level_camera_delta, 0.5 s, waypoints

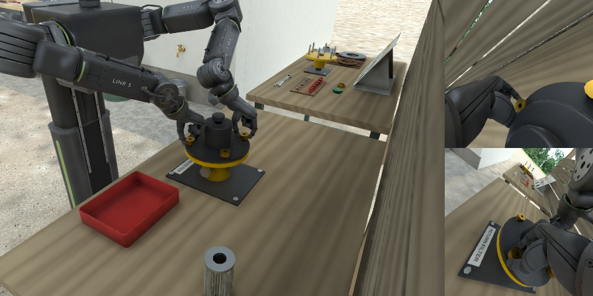R -75 437 772, 0 100 0, 72 0 70, 12, tips 16 23 104, 12 57 105, 5 37 53, -8 36 47, -18 35 43. L 82 438 814, 0 100 0, -100 0 6, 12, tips 12 -23 104, 13 -57 105, 5 -38 52, -9 -36 47, -18 -35 43. Base. Camera 572, 2 51 86, 100 -4 0

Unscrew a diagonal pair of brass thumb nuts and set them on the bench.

R500500500499600500506t500495500i500505500m500500500r500500500l500499501 L499498499501600501506t499504500i501496500m500500500r500501500l500500500 B500500500
